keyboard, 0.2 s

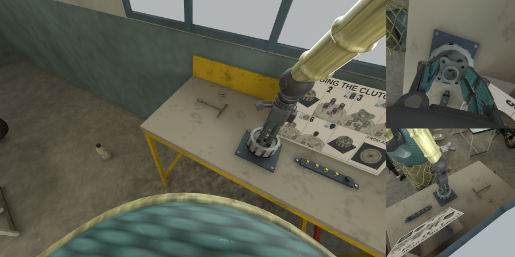R 295 509 399, 1 100 0, 51 0 86, 59. Base. Camera 637, 0 77 63, 100 0 0

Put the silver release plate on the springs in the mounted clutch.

> f4 s1 x11
